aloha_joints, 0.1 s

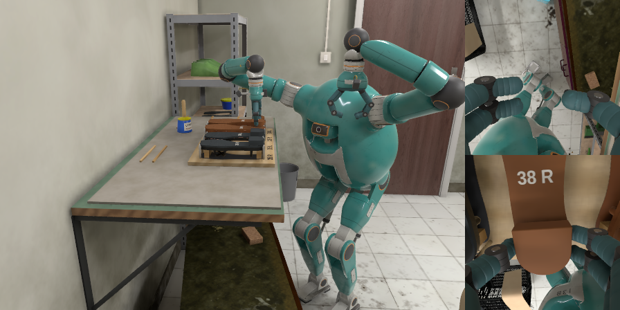R joints 124 80 -63 128 120 -98 -147, 360 -178 103, -3 2 -100, -68 -73 1, 48, tips 0 -32 145, 12 33 146, -12 33 146. L joints 128 92 -55 116 -54 115 15, 367 273 199, 0 0 -100, 65 -76 0, 35, tips 0 27 130, 12 -26 131, -12 -26 131. Torso joints 372. Base. Camera 1344 944 466, -57 -75 -33, -79 61 -1
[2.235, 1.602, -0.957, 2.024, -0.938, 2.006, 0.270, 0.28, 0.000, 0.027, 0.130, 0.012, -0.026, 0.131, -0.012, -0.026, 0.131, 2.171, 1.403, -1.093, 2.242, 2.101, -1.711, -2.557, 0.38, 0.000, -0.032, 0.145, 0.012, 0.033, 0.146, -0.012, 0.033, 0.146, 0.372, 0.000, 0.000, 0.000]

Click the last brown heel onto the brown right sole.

[2.235, 1.602, -0.957, 2.024, -0.937, 2.006, 0.270, 0.28, 0.000, 0.026, 0.130, 0.012, -0.025, 0.131, -0.012, -0.025, 0.131, 2.159, 1.400, -1.098, 2.240, 2.099, -1.707, -2.556, 0.26, 0.000, 0.000, 0.133, 0.012, 0.006, 0.138, -0.012, 0.005, 0.138, 0.372, 0.000, 0.000, 0.000]
